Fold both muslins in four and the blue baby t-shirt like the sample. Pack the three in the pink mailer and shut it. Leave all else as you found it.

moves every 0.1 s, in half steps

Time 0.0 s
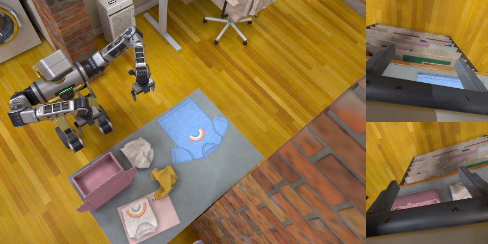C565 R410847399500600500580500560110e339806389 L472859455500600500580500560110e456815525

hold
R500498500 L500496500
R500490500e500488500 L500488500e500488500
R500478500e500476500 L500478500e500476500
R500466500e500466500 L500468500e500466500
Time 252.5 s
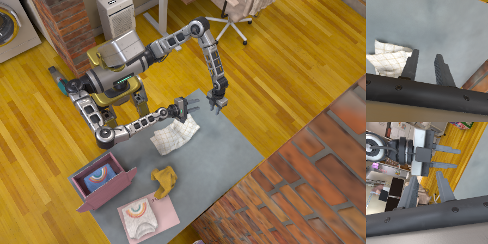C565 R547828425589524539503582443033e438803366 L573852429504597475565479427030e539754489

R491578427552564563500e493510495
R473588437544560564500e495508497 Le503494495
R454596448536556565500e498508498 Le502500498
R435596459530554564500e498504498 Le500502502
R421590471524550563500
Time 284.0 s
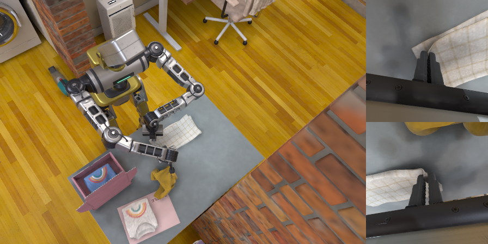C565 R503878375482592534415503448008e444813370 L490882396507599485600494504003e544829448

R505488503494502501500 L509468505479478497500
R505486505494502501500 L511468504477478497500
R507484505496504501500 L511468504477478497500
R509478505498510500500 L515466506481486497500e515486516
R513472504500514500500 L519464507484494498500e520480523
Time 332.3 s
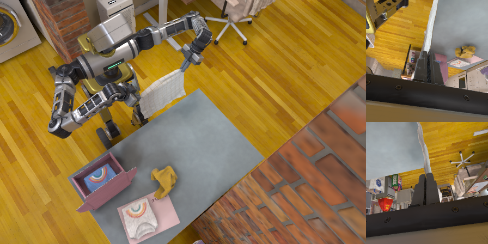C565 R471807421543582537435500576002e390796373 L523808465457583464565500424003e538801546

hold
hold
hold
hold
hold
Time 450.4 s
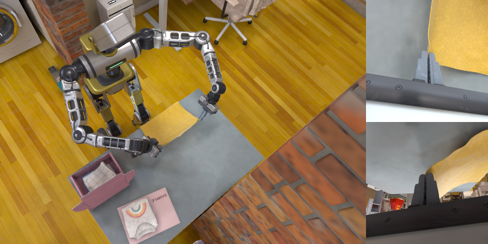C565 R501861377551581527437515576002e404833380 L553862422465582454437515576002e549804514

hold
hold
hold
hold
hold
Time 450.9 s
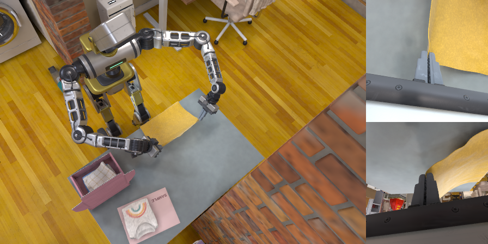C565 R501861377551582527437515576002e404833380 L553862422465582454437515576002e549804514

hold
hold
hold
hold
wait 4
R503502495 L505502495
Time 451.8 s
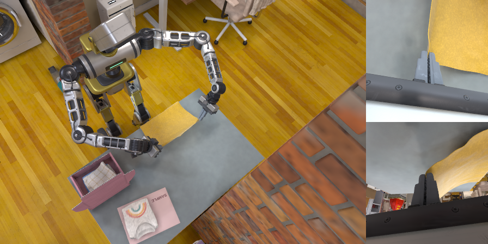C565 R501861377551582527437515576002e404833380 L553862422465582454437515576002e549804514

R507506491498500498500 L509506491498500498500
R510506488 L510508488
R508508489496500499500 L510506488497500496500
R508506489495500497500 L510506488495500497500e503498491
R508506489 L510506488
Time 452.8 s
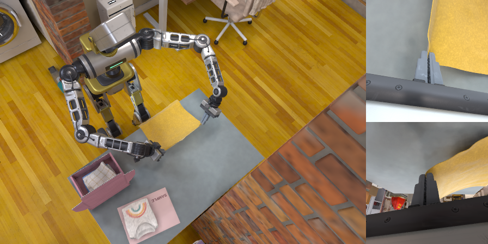C565 R504864373554581524437520575002e407833381 L557865417467581451437520575002e550805510

hold
hold
hold
hold
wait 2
R485488522496498499500 L488488518497502496500
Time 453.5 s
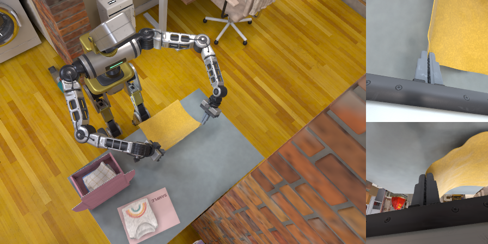C565 R504864373554581524437520575002e407833381 L557865417467581451437520575002e550805510

R470478545490494498500 L475476538497506492500
R465476554488494498500 L470474545496506488500
R469480549490494499500 L472480543497506490500
R470488545492494499500 L473486538497506490500
R470492543490494498500 L473490538497506490500
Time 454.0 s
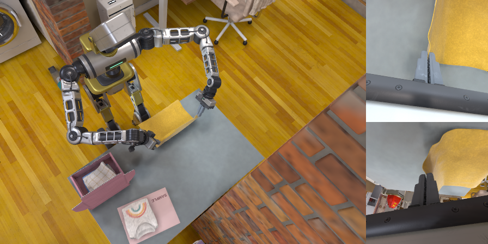C565 R496859385554582518434528570002e397834379 L550860428472582450443528577002e548803524

R470494541490494498500 L473492538497506490500
R471496539490494498500 L473496536496506488500
R473504536485492496500 L474504532494506485500
R475508534479490495500 L476510532489508481500
R476514530477490493500 L476516532489510477500
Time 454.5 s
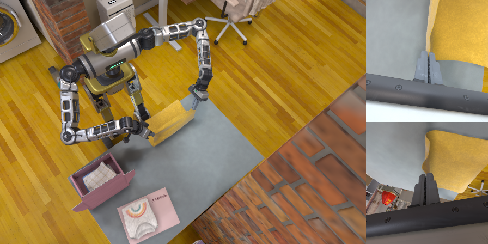C565 R489859395556582510431540561002e390836379 L543859437480582446452540578002e545804538

R478522528474490492500 L476520530489512477500
R478524528474488492500 L478524528489512477500
R478526528477488493500 L478524528489510477500
R478526528479490493500 L478526528489510479500
R476526526479492493500e475510506 L478528528489510481500
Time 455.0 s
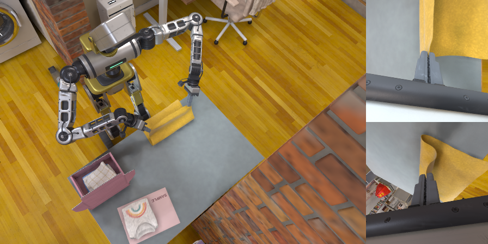C565 R482865403562579498430556543002e383840381 L537866445491579439470557577002e539806549

R476528528479492493500 L478530528489508481500
R478530528479490493500 L478530528491508481500
R478530528479490493500 L478528528491508479500
R479530523479492495500 L479528525489508481500
R479526523485494496500 L479526525492508487500
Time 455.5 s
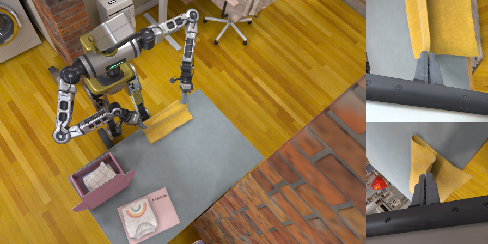C565 R476873410567573488431568525002e376844384 L531874452500573432487568572002e534807557

R481524523491496497500 L483524523497506490500
R483524521493496497500 L485522520497504492500
R485524518493498497500 L483524521497502494500
R485522518492498499500 L485522518497502494500
R486518516494498499500 L488518516497502494500
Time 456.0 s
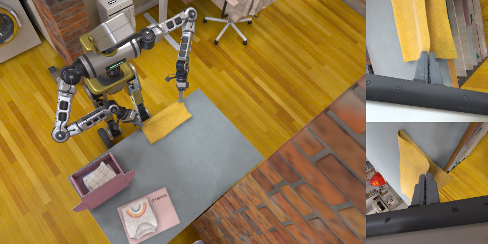C565 R472879416569570484432571518002e372849387 L526880458502570429495571570002e531807560

R491510509496498499500 L493512509497502496500
R496504503
hold
hold
L500500502
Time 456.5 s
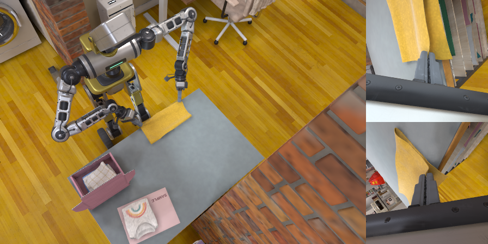C565 R471881417570570484432572516002e371850388 L525881459503570428496572570002e531807561

R500500500
R496504503 L497504505
R493510507 L495508507500500498500
R491512509 L493508509
R491512509 L493508509
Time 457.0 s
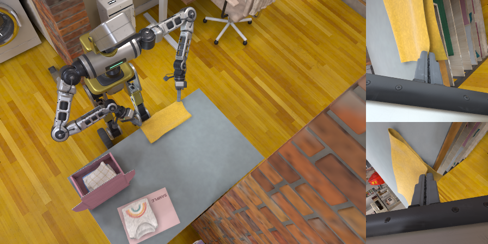C565 R469883419570570484432572516002e370851389 L524883461503570428497572569002e530807561

R493512507 L493510509
R493510507 L493510509e502496500
R495506505
L498502502
hold
hold
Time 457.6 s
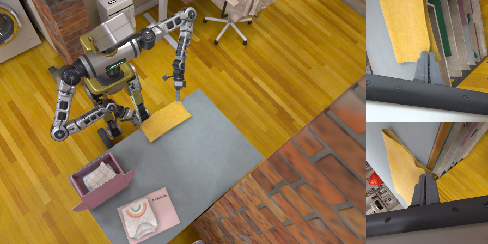C565 R468884420570570484432572516002e369851391 L523885462503570428497572569002e530807562

hold
L500500500500500500510
L500500500500500500507
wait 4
L500500500500500500507
hold
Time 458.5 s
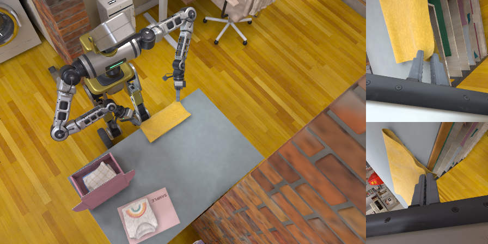C565 R468884420570570484432572516002e369851391 L523885462503570428497572570015e530807562

L500498502
L501498504
L499496508
L500494514
L499492520
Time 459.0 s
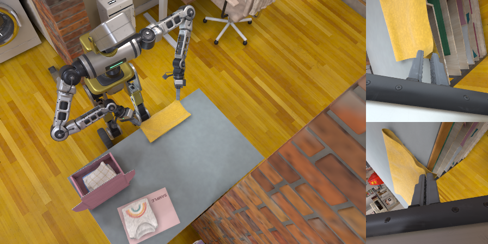C565 R468884420570570484432572516002e369851391 L523884465503570428497572570015e528806564

L498488525
L500488526
L501492518
hold
hold
hold
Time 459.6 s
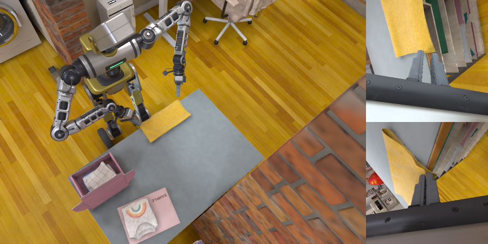C565 R468884420570570484432572516002e369851391 L523882469503570428497572570015e524802568

L506488489509510493503
L511474478518520485500e526482474
L508470473522524485500
L510468472524526482503
R500500500 L509466464531534477500
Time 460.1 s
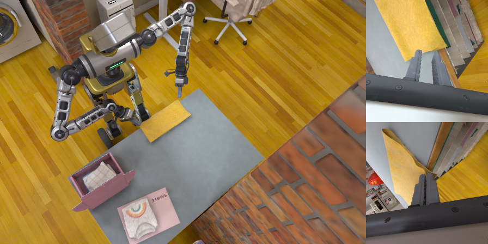C565 R468884420570570484432572516002e369851391 L525875464501580439517559578021e530800562

L507464454534544473500
L503468451526554474500
L497474450519560477505
L488478447515562478500
L481482442513562478500
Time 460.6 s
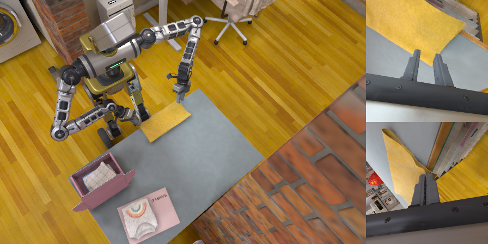C565 R468884420570570484432572516002e369851391 L525867451496591460567532567026e542810543

L475486441513562480500
L471488444515562480505
L471492444515562478500e520514392
L472496446513562480500e513502399
L472498448510560484500e505502410
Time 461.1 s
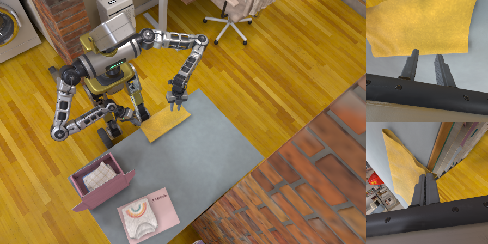C565 R468884420570570484432572516002e369851391 L517865435495597475598510519031e549815515

L470500450506560489500
L469504452507560491500
L469506452507560491503
L469504452507560493500
L467504452507560493500
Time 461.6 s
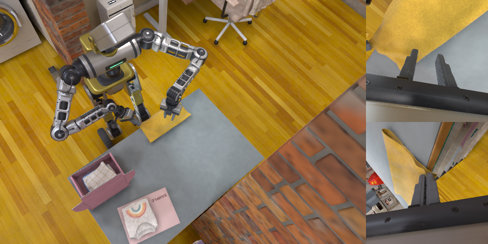C565 R468884420570570484432572516002e369851391 L509865422492599486593502463034e546816493

L465506453507560491500
L465508455507560491500
L467508454505558491500
L465510453505560493500e466492432
L462516451507562493500e459492429
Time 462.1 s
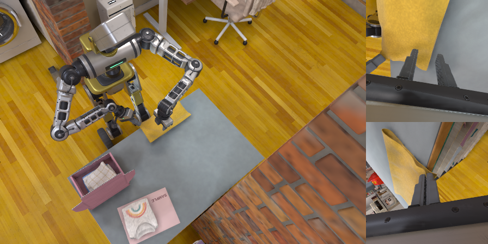C565 R468884420570570484432572516002e369851391 L499868409495600496559500419034e538815473

L460520449507564495500
L458526450508566497500
L461530453506566497500
L466532461506566497500
L473528470506556497500
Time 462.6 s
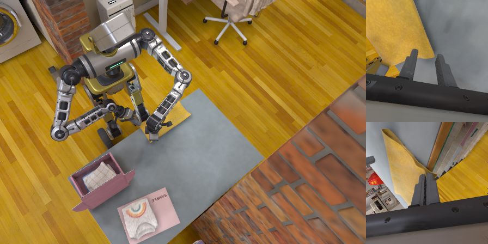C565 R468884420570570484432572516002e369852390 L488875396499600506501506400034e524817456

L483524480504532497500
L490520489
L495516495
L495514497
hold
